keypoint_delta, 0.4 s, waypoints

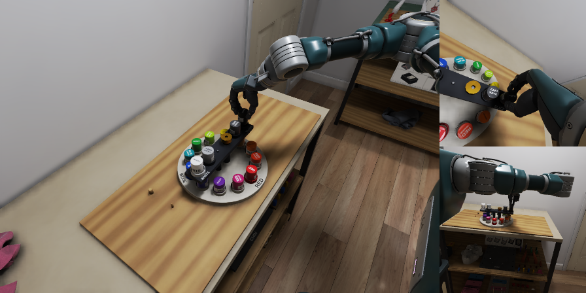R 63 457 601, 0 100 0, -70 0 71, 22, tips 15 28 124, 25 64 125, 7 65 125, -10 43 56, -22 42 50. Base. Camera 609, -1 71 71, 100 1 0

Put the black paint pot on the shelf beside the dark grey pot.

R500508500489500509509501488t503528490i497486495m499486494r500500500l501499500
